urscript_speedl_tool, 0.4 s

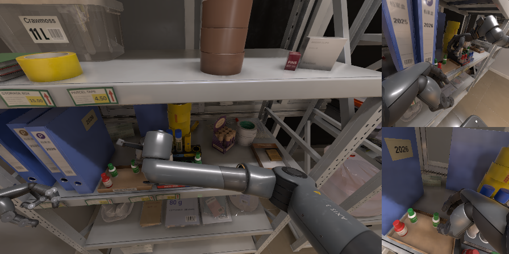R -204 423 384, -50 87 -3, -5 1 100, 32, tips 16 22 123, 26 71 125, 6 71 124, -13 40 67. L -412 429 190, 66 71 -25, -36 0 -93, 35, tips 17 -21 124, 26 -72 125, 6 -73 125, -13 -40 66. Base. Camera 1534, 0 58 81, 100 0 0

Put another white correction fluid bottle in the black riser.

speedl(in_tool([0.008, 0.007, 0.012, 0.00, 0.00, 0.00]), a=5) # right
rq_move(170) # right
set_thumb([0.000, 0.000, 0.000]) # right
set_index([0.000, 0.000, 0.000]) # right
set_middle([0.000, 0.000, 0.000]) # right
set_ring([0.000, 0.000, 0.000]) # right
speedl(in_tool([0.000, 0.000, 0.000, 0.00, 0.00, 0.00]), a=5) # left
rq_move(162) # left
set_thumb([0.000, 0.000, 0.000]) # left
set_index([0.000, 0.000, 0.000]) # left
set_middle([0.000, 0.000, 0.000]) # left
set_ring([0.000, 0.000, 0.000]) # left
set_base([0.000, 0.000, 0.000])
